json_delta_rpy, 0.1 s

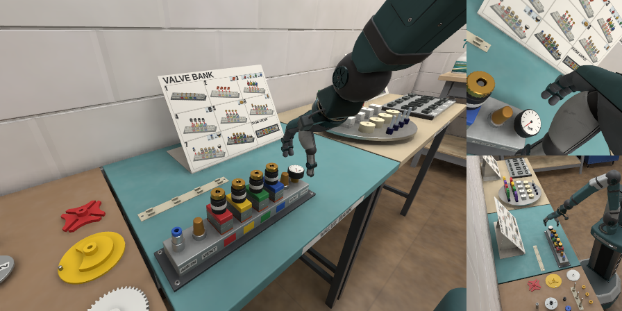R 341 -337 99, -3 -4 -100, 67 -74 1, 80, tips 15 -1 124, 22 94 125, 4 94 126. Base. Camera 297 139 360, 36 -80 -47, -92 -40 -2

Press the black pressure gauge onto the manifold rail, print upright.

{"arm": {"position": {"x": -3.0, "y": 3.7, "z": 15.2}, "rotation": {"roll": 0.1, "pitch": -0.2, "yaw": -0.3}}}
